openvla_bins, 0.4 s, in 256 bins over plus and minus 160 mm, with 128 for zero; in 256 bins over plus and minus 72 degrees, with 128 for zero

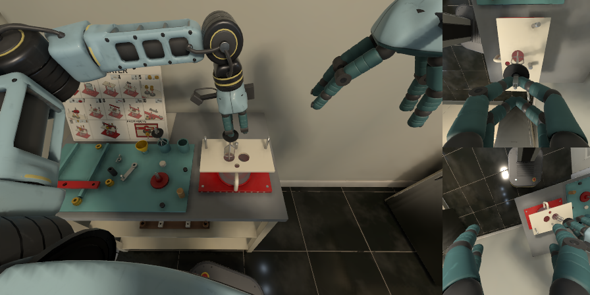R 219 -69 267, 0 63 78, -95 -23 19, 112, tips 19 -66 131, 19 66 131, -19 66 131, -19 -66 131. L 44 -49 464, 20 63 75, 2 -77 64, 1, tips 19 8 130, 19 -10 131, -19 -5 130, -19 5 130. Base. Camera 585, 0 -63 -78

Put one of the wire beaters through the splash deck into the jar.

128 128 128 128 128 128 255 128 128 128 128 128 128 128 128 128 128 128 128 127 144 149 128 128 128 0 128 128 128 128 128 128 128 128 128 128 128 128 128 128 128
